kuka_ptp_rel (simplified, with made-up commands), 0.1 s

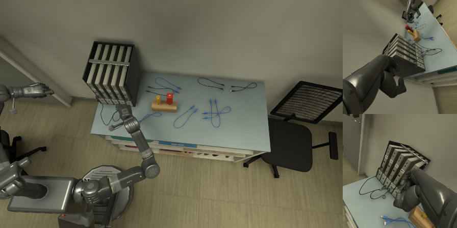R joints 66 63 -17 105 88 -80 12, 510 -308 283, 18 31 -93, 89 36 29, 12, tips 17 28 106, 18 66 108, 6 43 75, -10 40 66, -22 39 59. L joints 110 36 -62 81 101 -75 -29, 580 112 362, 34 -11 -93, -27 94 -21, 12, tips 17 -28 106, 17 -66 108, 6 -44 74, -10 -40 66, -21 -39 60. Torso joints 195. Base. Camera 110 -633 1354, 36 1 -93, 4 -100 1

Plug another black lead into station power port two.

R: PTP_REL {A1 -0.10, A2 0.06, A3 0.07, A4 -0.05, A5 0.08, A6 0.05, A7 -0.10}
R: GRIP(12.1)
L: PTP_REL {A1 0.04, A2 -0.08, A3 -0.03, A4 -0.01, A5 -0.04, A6 0.00, A7 0.06}
L: GRIP(11.7)
SET_base({forward -0.3, left -28.9, turn_left 0.62})
